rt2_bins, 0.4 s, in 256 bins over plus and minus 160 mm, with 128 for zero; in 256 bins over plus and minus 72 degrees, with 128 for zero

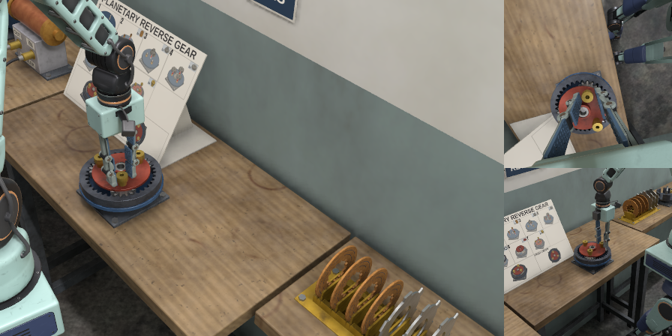R 339 195 113, 0 0 -100, -99 -13 0, 34. Base. Camera -28 -714 934, 48 61 -64, 82 -57 7

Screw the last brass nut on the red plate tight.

0 128 128 128 128 128 215 193 128 128 128
